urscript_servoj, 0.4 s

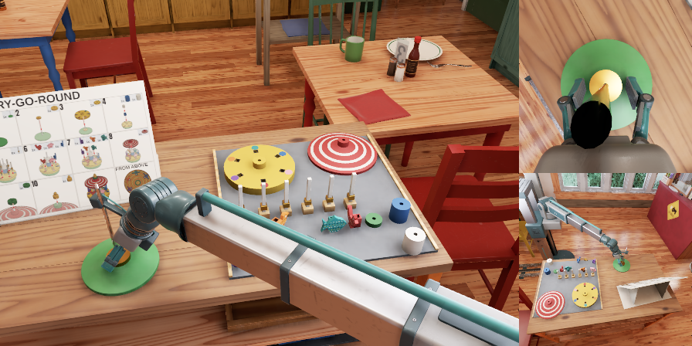R joints 46 86 163 184 11 -55 -21, 724 -632 892, 48 -26 -84, -47 -88 0, 64. Torso joints 643. Base. Camera 526 73 1649, -13 -77 -63, -98 18 -1
servoj([0.7941, 1.5086, 0.163, 0.184, 0.2002, -0.9638, -0.3709])
rq_move(85)
set_torso([0.643])
set_base([0.000, 0.000, 0.0000])

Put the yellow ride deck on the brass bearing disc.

servoj([0.8346, 1.5795, 0.151, 0.172, 0.2149, -1.0427, -0.4003])
rq_move(93)
set_base([0.000, 0.000, -0.0001])
